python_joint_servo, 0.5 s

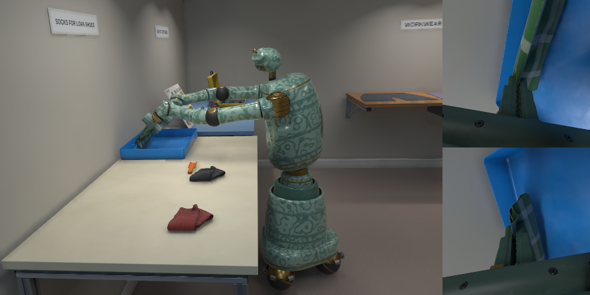R joints 107 5 -102 38 -125 55 -59, 837 -107 99, 72 2 -70, -70 0 -72, 4. L joints 94 4 -60 39 53 -70 -35, 838 123 100, 72 2 -69, -69 1 -72, 4. Torso joints 191. Base. Camera 207 2009 566, 10 -96 -27, -99 -10 -4
right.servo_j([1.869, 0.088, -1.777, 0.669, -2.182, 0.956, -1.026])
right.gripper.move(0.004)
left.servo_j([1.639, 0.070, -1.054, 0.681, 0.927, -1.215, -0.617])
left.gripper.move(0.004)
torso.move(0.191)
base.move(0.000, 0.000, 0.000)

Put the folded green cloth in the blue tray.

right.servo_j([1.814, 0.098, -1.786, 0.689, -2.078, 1.101, -1.152])
right.gripper.move(0.000)
left.servo_j([1.563, 0.068, -1.001, 0.691, 1.061, -1.402, -0.618])
left.gripper.move(0.000)
